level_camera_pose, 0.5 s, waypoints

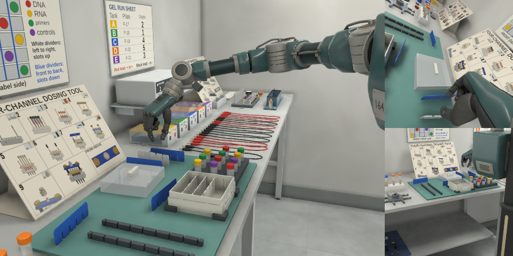R -117 325 1006, -6 100 -4, -79 -7 -61, 11, tips 15 29 124, 15 65 125, 6 43 74, -10 40 66, -21 39 60. Camera 439, 0 28 96, 100 2 0
R471581501494600496421493439011t500500500i500500500m500500500r500500500l500500500

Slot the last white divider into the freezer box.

R465590511496600495438494422010r500500499l499500500
